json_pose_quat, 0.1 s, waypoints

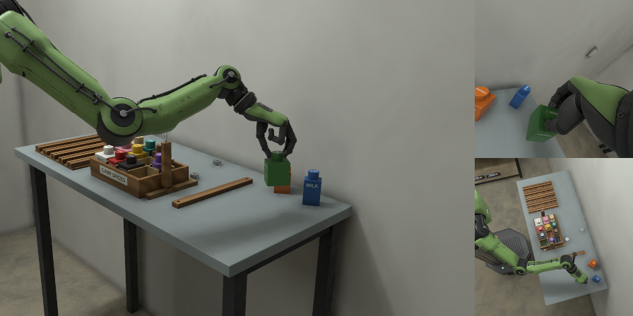R 578 -566 167, 8 -18 -98, 52 -83 19, 23, tips 15 26 124, 24 64 125, 7 65 125, -10 43 56. Base. Camera -416 -1297 557, 72 62 -32, 67 -75 4
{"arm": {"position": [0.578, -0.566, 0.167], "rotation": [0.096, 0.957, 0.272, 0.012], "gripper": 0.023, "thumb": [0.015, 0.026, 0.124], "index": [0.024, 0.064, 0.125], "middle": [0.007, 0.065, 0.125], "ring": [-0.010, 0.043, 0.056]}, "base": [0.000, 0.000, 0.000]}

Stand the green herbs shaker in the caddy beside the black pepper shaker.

{"arm": {"position": [0.577, -0.505, 0.210], "rotation": [0.092, 0.948, 0.306, 0.016], "gripper": 0.009, "thumb": [0.016, 0.036, 0.122], "index": [0.023, 0.060, 0.124], "middle": [0.006, 0.060, 0.123]}}
